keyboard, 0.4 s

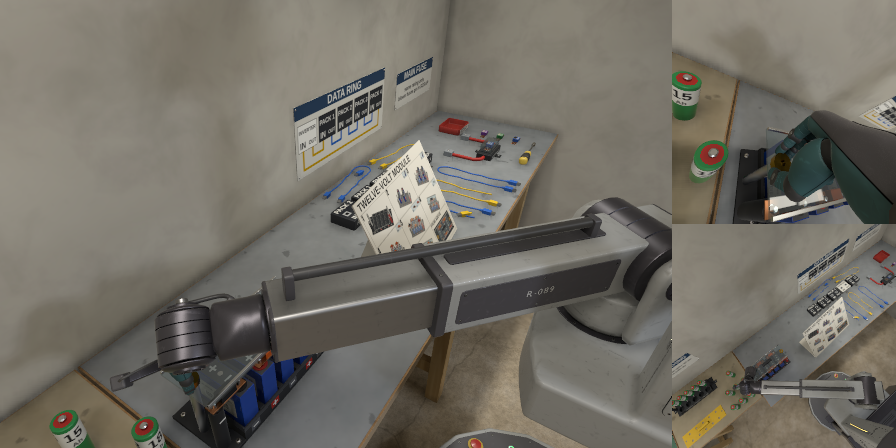R -247 611 464, 0 100 0, -43 0 90, 19, tips 17 29 122, 22 62 123, 6 64 123, -8 30 73, -17 31 64. Base. Camera 762, 0 55 83, 100 0 0

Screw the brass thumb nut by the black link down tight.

> w1 e13 x16 thumb -4 -9 8 index 1 4 2 middle 1 4 2 ring 0 -1 -4 little 0 0 -4
